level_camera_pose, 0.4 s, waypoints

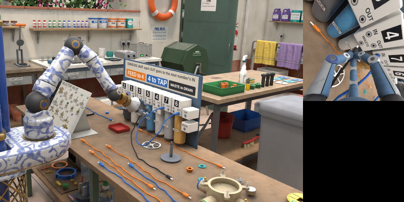R -13 564 1843, 67 51 53, 74 -43 -52, 2, tips 0 -9 146, 5 3 145, -10 6 147. Base. Camera 741, 1 26 97, 100 -4 0
R497641711567551553574457448002t500500500i500500500m500500500 B500500500

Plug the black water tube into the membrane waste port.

R500642713572550549569457442000t500505498i496497498m507496496
